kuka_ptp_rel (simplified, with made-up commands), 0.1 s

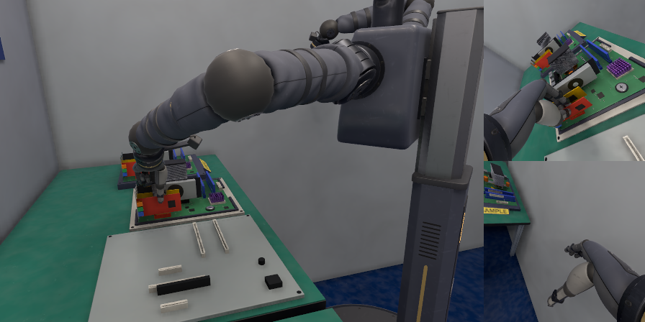R joints 3 127 1 122 101 -44 39, 459 -355 293, 0 0 -100, 100 0 0, 96, tips 15 -12 123, 21 106 124, 4 106 125, -13 107 122, -28 104 102. L joints 42 91 -64 105 113 -32 -40, 458 414 59, 8 -6 -100, -81 58 -10, 0, tips 15 -41 124, 24 -51 126, 5 -52 124, -10 -43 56, -22 -42 51. Torso joints 664. Base. Camera -202 921 388, 59 -76 -29, -80 -60 -3

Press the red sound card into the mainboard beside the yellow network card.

R: PTP_REL {A1 0.10, A2 -0.03, A3 -0.05, A4 0.03, A5 0.02, A6 -0.03, A7 -0.03}
L: PTP_REL {A1 0.01, A2 0.05, A3 0.00, A4 0.07, A5 -0.01, A6 0.02, A7 0.03}
L: SET_thumb({thumb_x -0.4, thumb_y -0.5, thumb_z -1.2})
